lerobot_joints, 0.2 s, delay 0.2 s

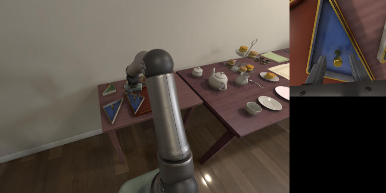R joints 5 39 7 91 -6 51 25, 608 -6 56, 0 0 -100, 36 93 0, 42. Torso joints 435. Camera 10 123 669, 67 -23 -70, -33 -94 0
{"j1.pos": 5.4, "j2.pos": 38.7, "j3.pos": 6.9, "j4.pos": 91.0, "j5.pos": -5.6, "j6.pos": 50.6, "j7.pos": 24.8, "grip.pos": 38, "t1.pos": 435.1}

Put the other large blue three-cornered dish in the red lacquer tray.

{"j1.pos": 2.4, "j2.pos": 35.5, "j3.pos": 6.2, "j4.pos": 90.4, "j5.pos": -4.5, "j6.pos": 54.4, "j7.pos": 30.2, "grip.pos": 38, "t1.pos": 435.0}
